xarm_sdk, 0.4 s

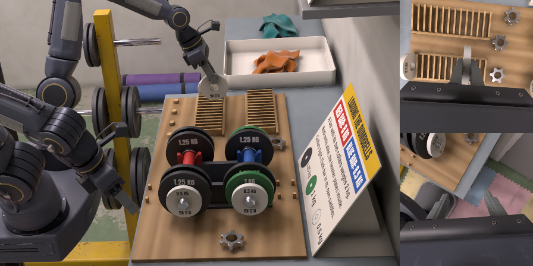R 328 -318 1072, 36 25 -90, 57 -82 0, 69. L 487 391 1015, 43 1 -90, 1 -100 -1, 13. Base. Camera 607 -1432 1853, -8 87 -49, 100 6 -7
right.set_servo_cartesian([327.6, -318.1, 1072.3, -179.8, -26.0, 34.7])
right.set_gripper_position(529)
left.set_servo_cartesian([487.5, 391.5, 1015.1, -179.5, -25.7, 0.2])
left.set_gripper_position(100)
base.move(0.0, 0.0, 0.0)

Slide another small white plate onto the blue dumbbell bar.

right.set_servo_cartesian([327.5, -318.2, 1072.2, -179.7, -26.0, 34.7])
left.set_servo_cartesian([509.3, 273.0, 1039.9, -179.7, -25.9, 0.4])
left.set_gripper_position(52)
base.move(-0.1, 0.0, 0.0)
